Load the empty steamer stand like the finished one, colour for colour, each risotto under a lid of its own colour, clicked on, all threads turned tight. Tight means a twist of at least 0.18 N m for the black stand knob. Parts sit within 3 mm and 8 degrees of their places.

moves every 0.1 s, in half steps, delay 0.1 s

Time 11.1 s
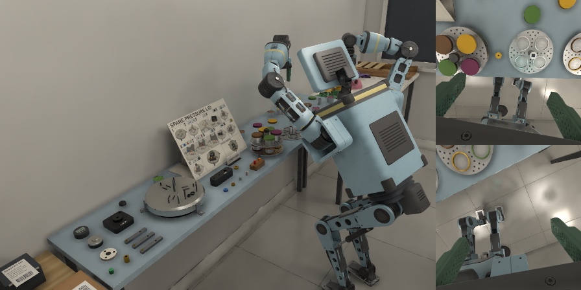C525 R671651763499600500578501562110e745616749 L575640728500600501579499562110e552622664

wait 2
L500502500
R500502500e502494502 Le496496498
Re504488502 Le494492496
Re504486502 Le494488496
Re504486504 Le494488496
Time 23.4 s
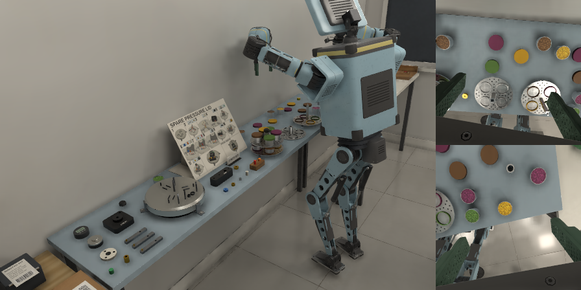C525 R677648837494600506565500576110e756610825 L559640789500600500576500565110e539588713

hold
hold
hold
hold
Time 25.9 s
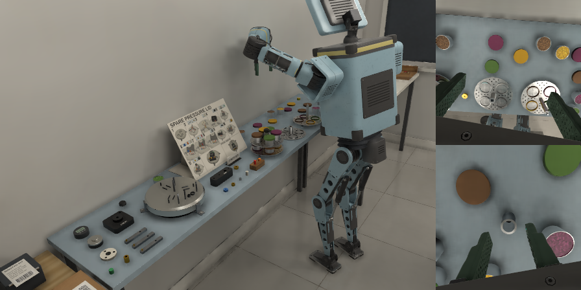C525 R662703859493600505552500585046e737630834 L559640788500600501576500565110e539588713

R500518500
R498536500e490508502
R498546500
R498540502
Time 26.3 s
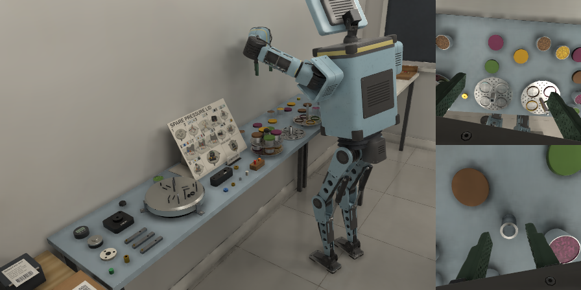C525 R662708859493600505552500585046e736631834 L559640788500600500576500565110e539588713

R500530500
R502518500
hold
hold
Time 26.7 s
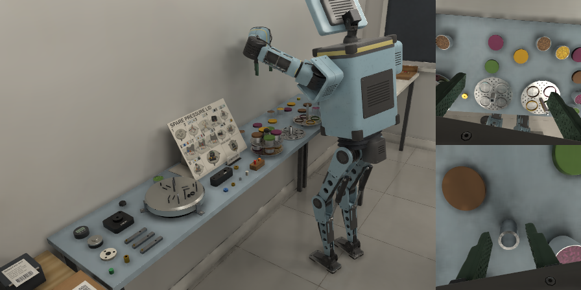C525 R662714860493600505552500585046e734633834 L559640788500600501576500565110e539588713

R500500500500500500468
hold
hold
hold
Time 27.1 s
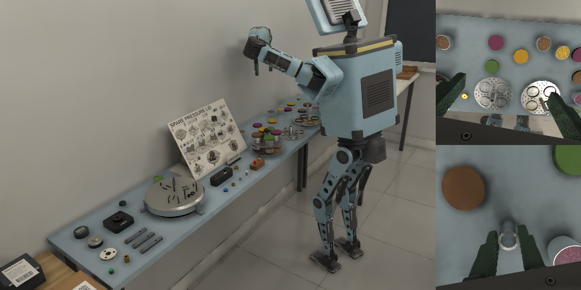C525 R662714860493600505552500585024e734634834 L559640788500600501576500565110e539588713

hold
hold
R500482500
R498462498
R496438492
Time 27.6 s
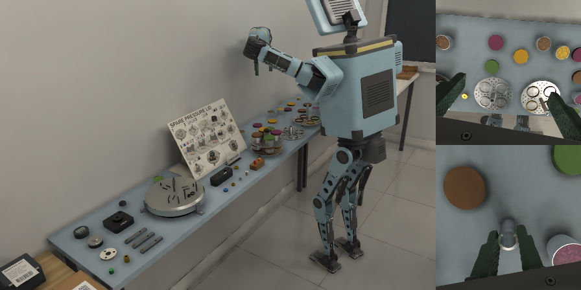C525 R662712860493600505552500585024e735633834 L559640788500600500576500565110e539589713

R491422484
R482416469500498500500e504462502
R476420451500496500500e496462502
R465432432500494500500e486470505
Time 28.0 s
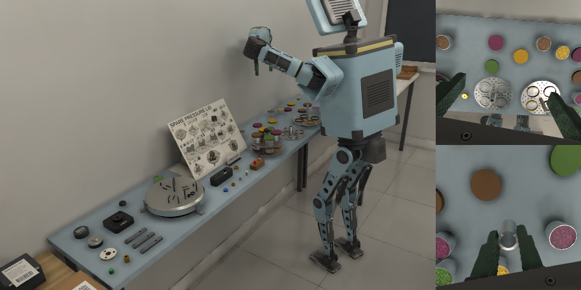C525 R659695854492600505551499586024e737627834 L560640788500600501576500565110e539588713

R456444416498494500500e472476507
R451462404498494498500
R447468401500494500500
R447474397500492500500
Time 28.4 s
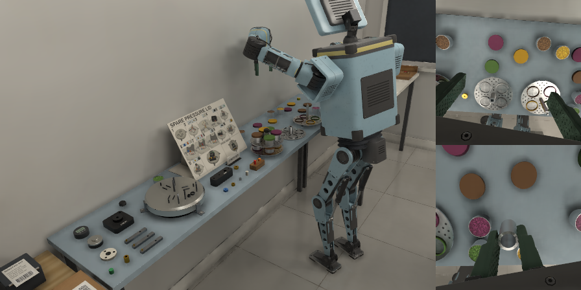C525 R649684836493600505547500588024e731621836 L559640788500600501576500565110e539589713

R449476396500492500500
R447478397498494500500e422482504
R447480399498494500500e416482498
R447486397500492500500e408488493
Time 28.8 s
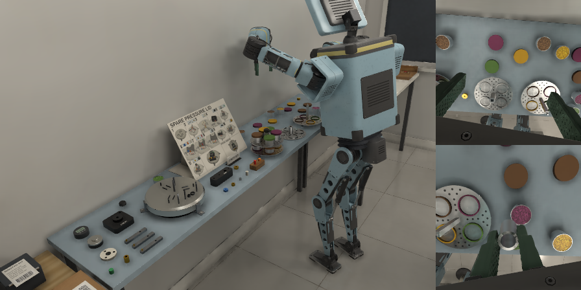C525 R638679813492600504543500590024e716619837 L560640788500600500576500565110e539589713

R447494399500492502500e405494489
R453504410500494502500e411500486
R460510426500496500500e425504484
R471510445498496500500
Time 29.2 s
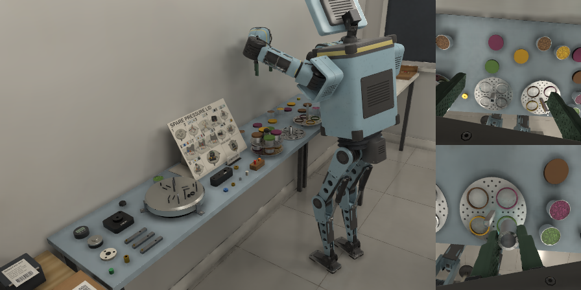C525 R627679792492600504538499592024e696617835 L559641788500600500576500565110e539589713

R482510463
R493508480500498500500
R498502494
hold
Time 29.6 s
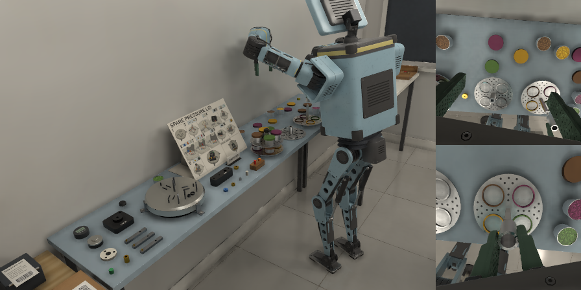C525 R624681785492600504537499593024e687618832 L559640788500600500576500565110e539588713

hold
R500508500
R498516498
R498520498
R500520498
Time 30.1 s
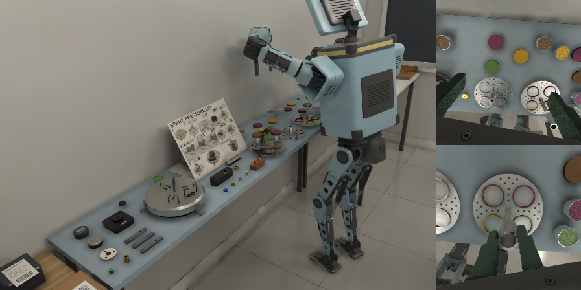C525 R624682785492600504536500593024e687619832 L559640788500600501576500565110e539588713

R500522500
R500522500
R500522500
R500518500
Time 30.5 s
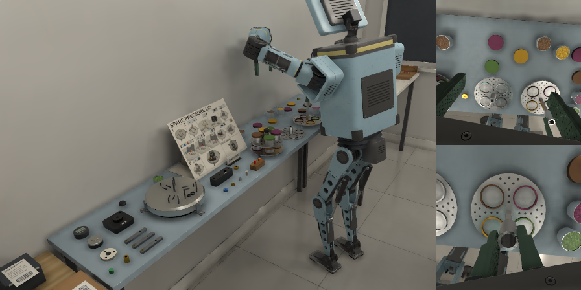C525 R623687785492600504536499593024e686622832 L559640788500600501576500565110e539588713

hold
R500502500
R500500500
hold
R500504500
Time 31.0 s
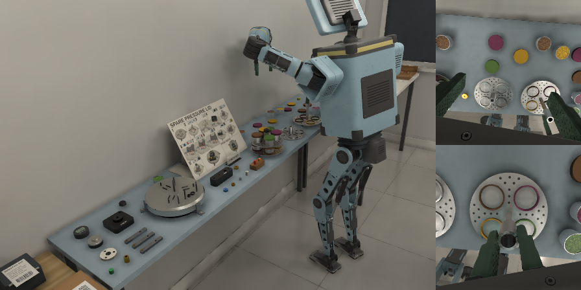C525 R623690785492600504536500593024e686624832 L559640788500600501576500565110e539588713

R500522500
R500544500
R500558500e498530498
R500562500e498532498
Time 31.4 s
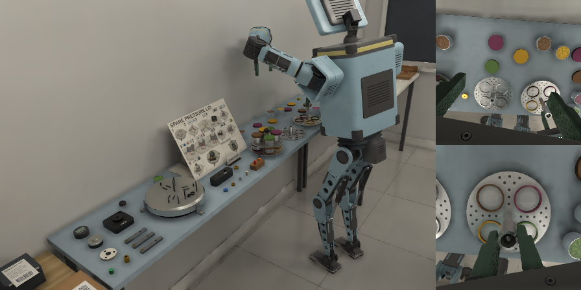C525 R623696785492600504537499593024e686627832 L559640788500600501576500565110e539588713

R500554500e498530498
R500542500e500524498
R500530500e500518498
R500526500e500516498
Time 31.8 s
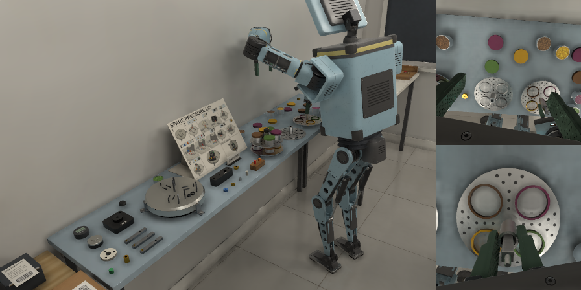C525 R623708785492600504537499593024e685634831 L559640788500600501576500565110e539588713

R500524500e500512498
R500516500
hold
R500506500
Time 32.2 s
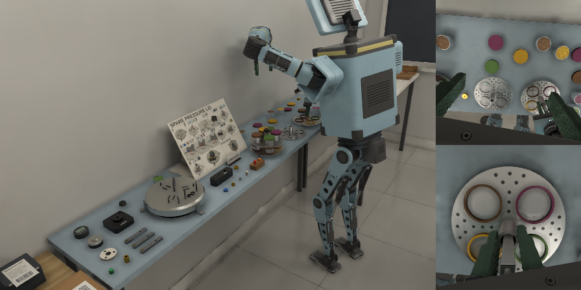C525 R623711785492600504537499593024e685636830 L560640788500600501576500565110e539588713

R500506500498500500500
hold
hold
R500502500500500500518
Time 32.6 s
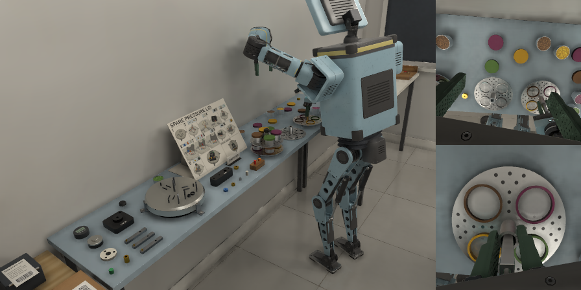C525 R623711785492600503537500593024e685636831 L560640788500600500576500565110e539588713

R500500500
hold
hold
hold
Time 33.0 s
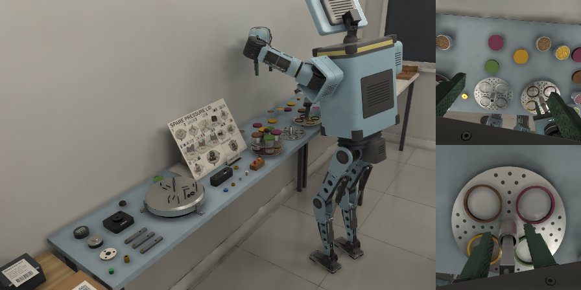C525 R623711785492600503537500593042e685636831 L559640788500600501576500565110e539588713

hold
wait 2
R500480500
R500458500
R500434500
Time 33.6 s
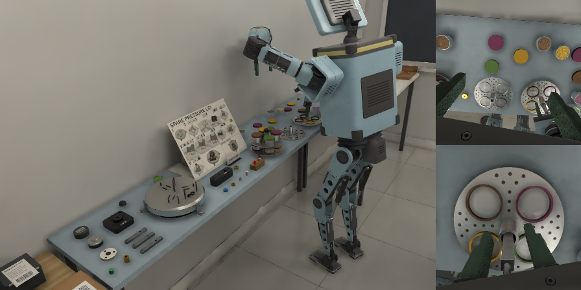C525 R623706785492600503537500593042e686633831 L559640788500600501576500565110e539588713

R500416500
R498404506e504438506
R497404512
R491422526
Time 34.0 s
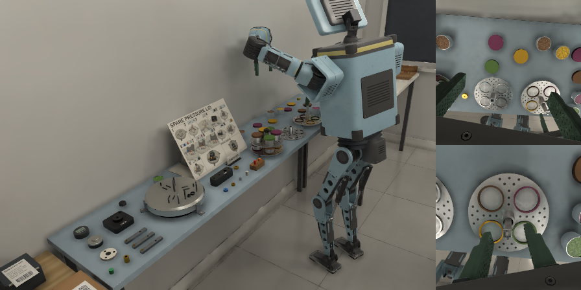C525 R623687786491600503537500593042e687622832 L559640788500600500576500565110e539589713

R486446541500498498500
R479478557
R474504571500496500534
R470532586500496500500
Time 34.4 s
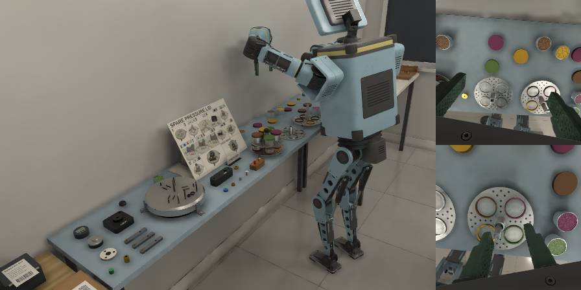C525 R619680798492600503535500594050e690619833 L559640788500600501576500565110e539589713

R467552596500496500500
R465562600500496500500e498530500
R463562600502496500500e490528497
R463562600502494500500e482534493
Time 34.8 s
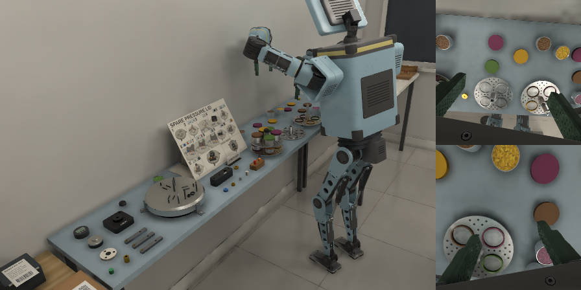C525 R612691817492600502532500595076e691624834 L559640788500600501576500565110e539589713

R465564596e475538489
R470562586500496502500e471536485
R474554571
R480544549502498502500
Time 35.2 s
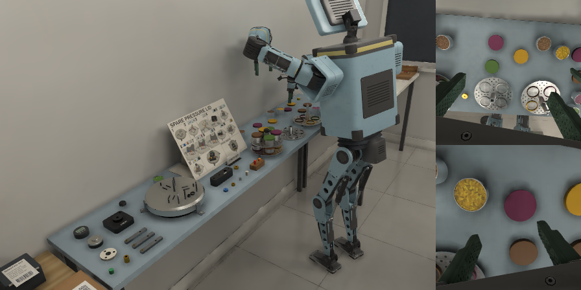C525 R606704837492600502529501596076e686632832 L559640788500600501576500565110e539588713

R489536527502498500500
R495520510
R496506502
hold
